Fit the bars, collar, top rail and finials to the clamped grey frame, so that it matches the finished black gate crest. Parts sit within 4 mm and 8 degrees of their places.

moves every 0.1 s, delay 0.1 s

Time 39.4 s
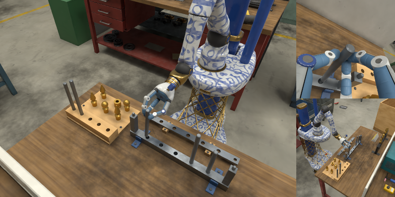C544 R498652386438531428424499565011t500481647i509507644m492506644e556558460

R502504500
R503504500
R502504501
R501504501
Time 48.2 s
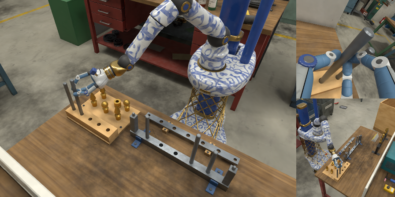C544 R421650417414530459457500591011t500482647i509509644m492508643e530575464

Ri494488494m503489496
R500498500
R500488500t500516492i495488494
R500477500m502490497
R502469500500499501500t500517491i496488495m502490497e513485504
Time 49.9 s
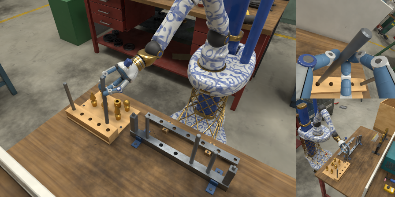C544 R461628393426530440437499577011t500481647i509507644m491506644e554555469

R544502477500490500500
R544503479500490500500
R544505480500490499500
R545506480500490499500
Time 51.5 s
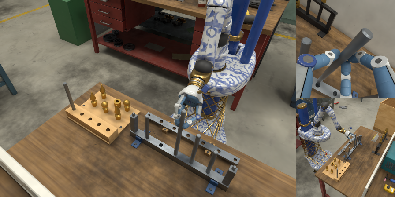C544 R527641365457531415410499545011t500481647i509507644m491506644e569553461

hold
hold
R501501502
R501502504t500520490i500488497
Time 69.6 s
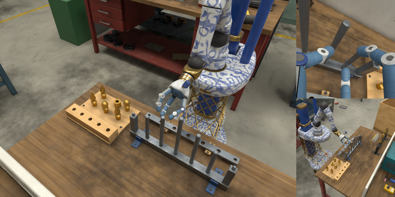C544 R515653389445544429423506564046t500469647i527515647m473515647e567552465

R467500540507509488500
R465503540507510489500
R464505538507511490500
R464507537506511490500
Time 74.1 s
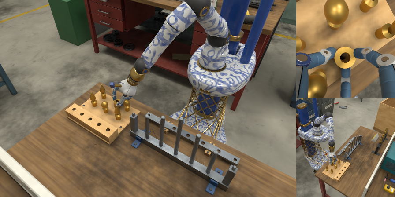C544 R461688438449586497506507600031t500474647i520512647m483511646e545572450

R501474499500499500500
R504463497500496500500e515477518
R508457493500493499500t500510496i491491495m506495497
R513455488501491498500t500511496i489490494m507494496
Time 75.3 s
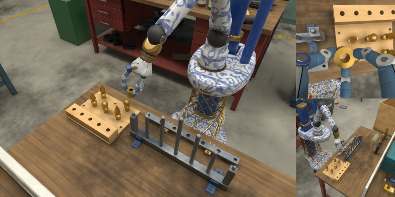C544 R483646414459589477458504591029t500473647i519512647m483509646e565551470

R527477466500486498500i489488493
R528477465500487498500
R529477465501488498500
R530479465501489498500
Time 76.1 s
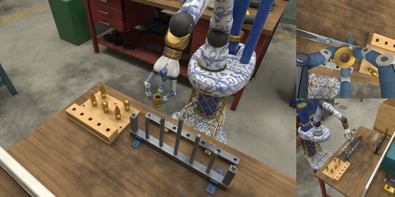C544 R510627383473591467429504570029t500473647i519511646m483509646e572549469

R531486466500491498500
R529488469500491498500
R525493474500492499500
R516501483500494500500
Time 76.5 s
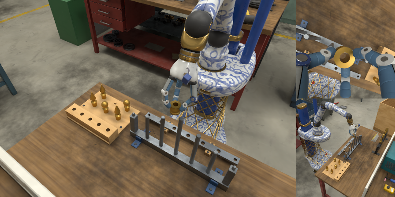C544 R523621368480592465420505560029t500473647i519511647m483509646e572552463

R508507492500496500500
R503505497
R501501500500499499500m506493497
hold
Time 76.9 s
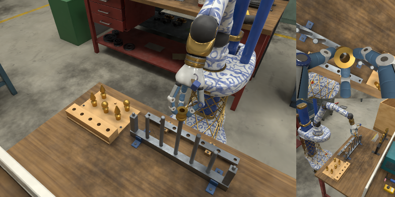C544 R527623365482592464417505556029t500473647i519511647m483509646e573553460

hold
hold
R500501502499500501500
R501503503498500501500i490487494
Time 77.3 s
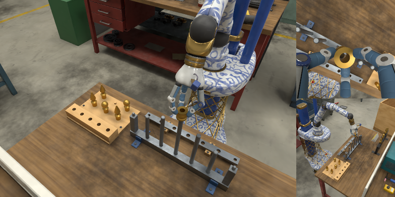C544 R527624365482592464417506556029t500473647i519511647m483509646e572553460

R502503503498500501500
R501503502
R501504502
R500503501
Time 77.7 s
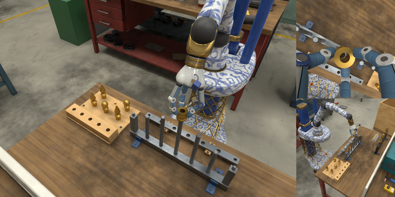C544 R527625366481591462417506555029t500473647i520511647m483509646e573552462

R500503501m505493497
R500504500
R500503500
R500503500
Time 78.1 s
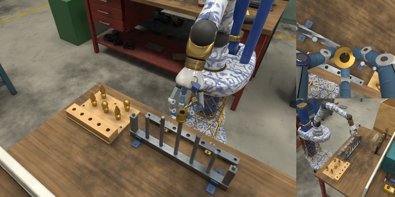C544 R527627366481591462417506555029t500473647i520511647m483509646e573552462

R500504501
R500504500
R500504500
R501505501
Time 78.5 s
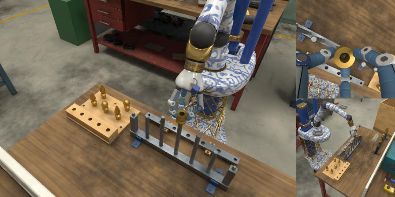C544 R527629366481591462417506555029t500473647i520511647m483509646e573552461

R501505501
R500504500
hold
Rm504493497
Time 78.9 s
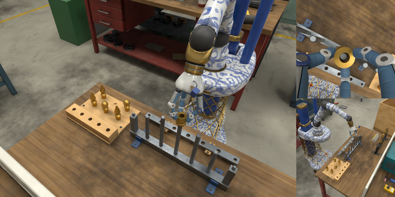C544 R527632366481591462417506555029t500473647i520511647m483509646e573552461

hold
hold
R500510500499500501500
R501521501
R501526501500500502500
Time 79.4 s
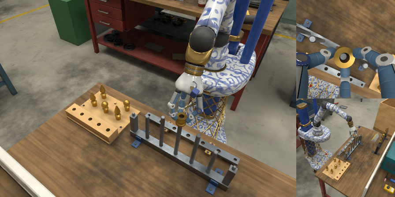C544 R527633366481590462417506555030t500473647i519511647m483509646e573553461

R501526501
R501527501e494504493
R500529501
R500533501
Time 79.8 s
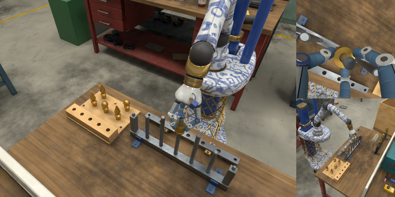C544 R528645366479590462417504556030t500473647i520511647m483508646e571554457

R501537500499500501500
R500539500
R500538501500500500500
R500536501
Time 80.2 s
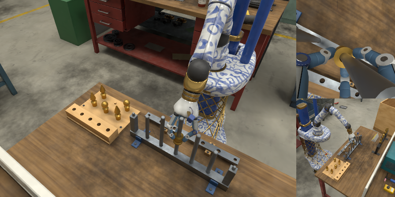C544 R528662366478590461417504556030t500473647i520511647m483508646e569559451

R500534501
R500526500
R500516500
R500512501
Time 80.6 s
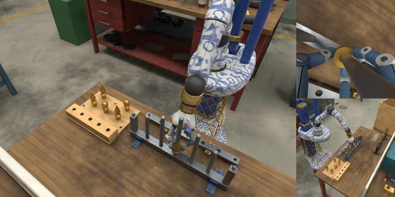C544 R527677366478590462417504556030t500473647i520511647m483508646e567565444

R500510501
R500505500
hold
hold
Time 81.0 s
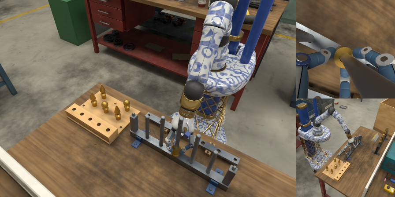C544 R527681366478590462417504556030t500473647i520511647m483508646e566567442

Rt500511496i491491495m503495498
R500500500t500504499i497497499m501498500
Rt500499500i501500500m499500500
Rt500499500i501500500m499501500
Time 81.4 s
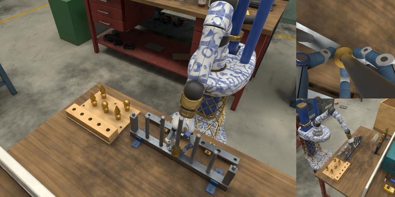C544 R527681366478590462417504556031t500472647i520511647m482508646e566567442

Rt500499500i502500500m498501500
Rt500498500i502501500m498501500
Rt500496499i505503499m495503500
Rm494505500
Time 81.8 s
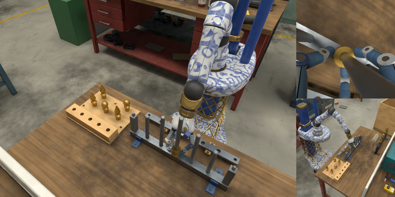C544 R527681366478590462417504556036t500470647i522512647m480510646e566567442

Rt500500499
Rt500503500
hold
Rm499501500
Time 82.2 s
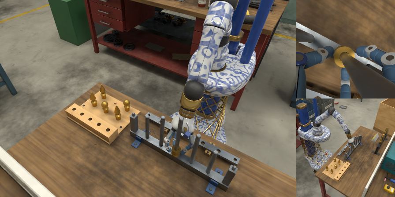C544 R527681366478590462417504556044t500469646i526515646m475514646e566567442

hold
hold
R500488501t500499500i501501500m499501500
R501477503
R506476512
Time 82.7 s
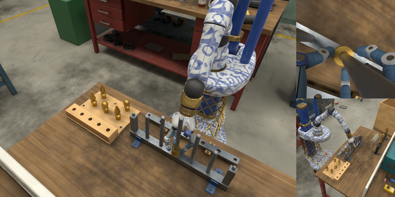C544 R527678366478590461417504555045t500470646i527515646m474515646e566566443

R511480521500501499500
R514484527500505497500
R516489529500510494500
R514494524500516490500
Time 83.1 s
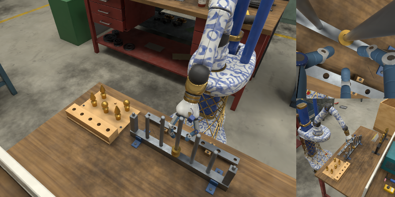C544 R532670376479590462420507560046t500469646i527516646m473516646e571558452

R512498519500521486500
R510501513500522485500
R509502510500523485500
R507502509500523486500e495500503
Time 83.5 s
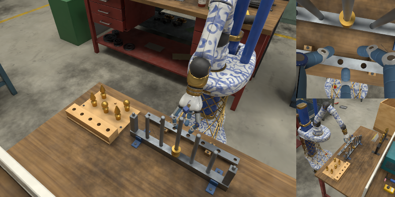C544 R538669384487593467445521581046t500469646i527516646m473516646e573554457

R506503508500523486500
R506504507500523485500
R507505506500522485500
R506505507500523486500
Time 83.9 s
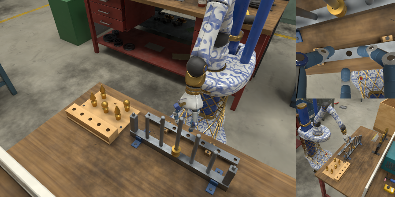C544 R541671387497595469482530594046t500469646i527516646m473516646e571554458

R505506507500523486500
R505507506499522486500
R505508505499520487500
R504509505500520487500
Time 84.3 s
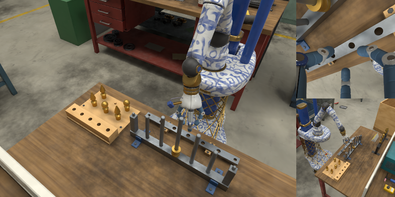C544 R544674390506594468521530593046t500469646i527516646m473516646e568555459

R505510504500520487500
R504512504499520488500
R503514503499518489500
R502516502500512492500
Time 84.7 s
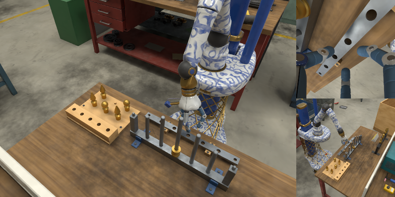C544 R546679391514592464553523581046t500469646i527516646m473516646e564556458

R500516501500506496500
R500510500
hold
R500500500500500500500
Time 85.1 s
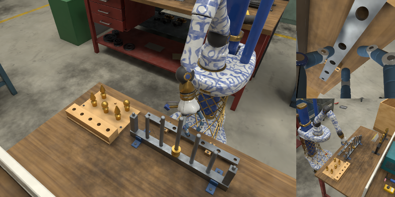C544 R546684392517591463562520576046t500469646i527516646m473516646e558560456

hold
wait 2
Rt500484500i490494500m510494500
hold
Ri491495500
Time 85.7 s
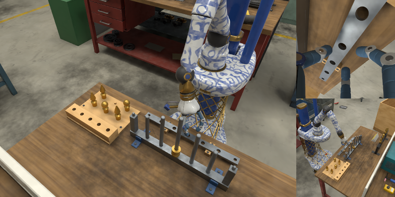C544 R546684392517591463562520576045t500461647i523513647m478513647e558560456

hold
hold
hold
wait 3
R500508500
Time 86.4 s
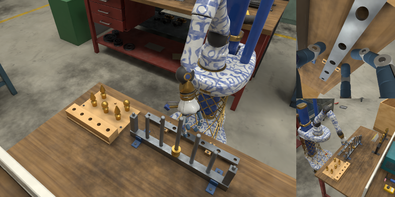C544 R546684392517591463562520576041t500453646i516510647m483510646e558560456

R500516500
R500518500
R500515500499500500500
R501509500
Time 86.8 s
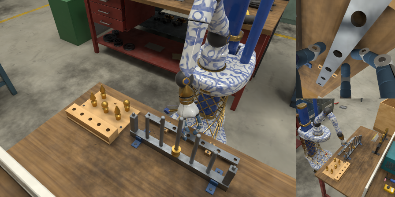C544 R546691392517591463562520576041t500453646i516510647m483510646e555563454

hold
hold
hold
Rt500510500i492495500m508495500
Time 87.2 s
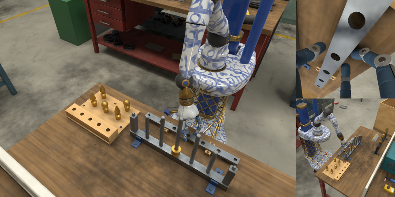C544 R546692392517591462562520576041t500453646i516510647m483510646e552564453

Rt500514503i483490490m517490490
Rt500519500i483490490m517490490
Rt500529491i484491488m516490488
Rt500533486i485490488m515490488
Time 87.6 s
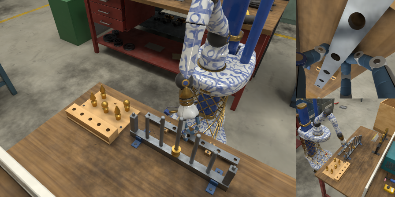C544 R546692391516591462562521576019t500462649i506504642m494505642e552564453

R500500501
Ri486487488m514488488
Rt500528488i486486487
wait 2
R500488500
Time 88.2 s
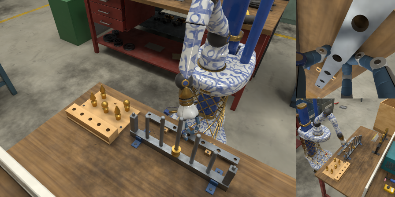C544 R546692392517591462562520576019t500465647i505507642m494507642e552564453

R499475499
R497463495
R495455493499500501500
R494453493
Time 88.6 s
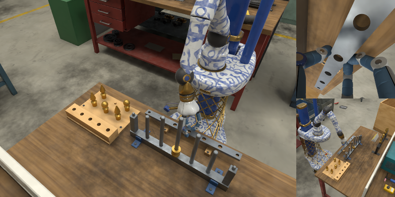C544 R546684391517591462562520576019t500466647i506508643m495508642e559560456

R495455495499500501500
R496455496498500501500
R498455498
R498456498
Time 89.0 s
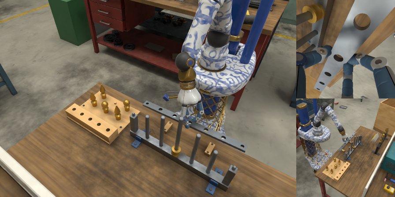C544 R544664388516591461561522576019t500466647i506508643m495508642e568552463

R497457497499500501500
R495457494
R493457491498500501500
R490461487
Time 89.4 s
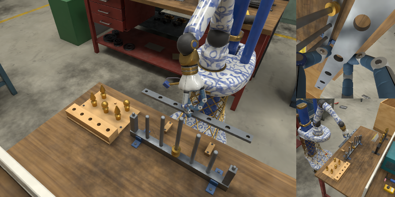C544 R542646387515591461561523576020t500467647i506508643m495508642e574548470

R487463483
R483468478499500501500
R480474474498500501500
R481482473
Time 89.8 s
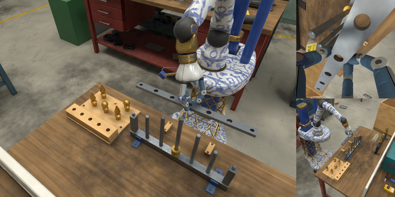C544 R537631379514590460561524576020t500467647i506508643m495508642e573549468

R482489475e485512482
R488499484
R494506493
R499504498
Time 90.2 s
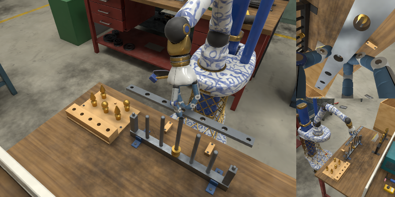C544 R530627369514590459561524575020t500467647i506508643m495508642e567554460

hold
R500497501499500501500
hold
hold
